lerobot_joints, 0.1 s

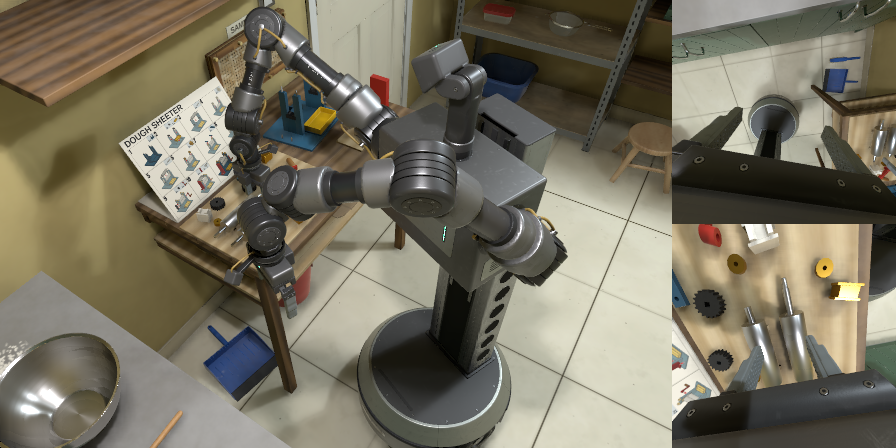R joints -28 131 -13 125 -34 8 113, 346 -506 103, -1 -1 -100, -38 93 0, 59. L joints 142 -9 -136 83 -38 57 -172, 528 7 328, 0 0 -100, 0 -100 0, 110. Torso joints 689. Base. Camera 741 631 1213, -34 -59 -73, -83 55 -5
{"right_j1.pos": -27.7, "right_j2.pos": 131.2, "right_j3.pos": -12.5, "right_j4.pos": 125.3, "right_j5.pos": -34.2, "right_j6.pos": 7.5, "right_j7.pos": 113.1, "right_grip.pos": 54, "left_j1.pos": 142.3, "left_j2.pos": -8.8, "left_j3.pos": -135.9, "left_j4.pos": 83.5, "left_j5.pos": -38.1, "left_j6.pos": 56.7, "left_j7.pos": -172.3, "left_grip.pos": 100, "t1.pos": 688.9, "forward.pos": 0.0, "left.pos": 0.0, "turn_left.pos": 0.0}

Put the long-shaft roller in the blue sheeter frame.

{"right_j1.pos": -34.2, "right_j2.pos": 133.3, "right_j3.pos": -5.8, "right_j4.pos": 125.4, "right_j5.pos": -33.1, "right_j6.pos": 6.0, "right_j7.pos": 118.2, "right_grip.pos": 54, "left_j1.pos": 142.4, "left_j2.pos": -8.8, "left_j3.pos": -135.8, "left_j4.pos": 83.5, "left_j5.pos": -38.2, "left_j6.pos": 56.8, "left_j7.pos": -172.2, "left_grip.pos": 100, "t1.pos": 688.1, "forward.pos": 0.0, "left.pos": 0.0, "turn_left.pos": 0.0}
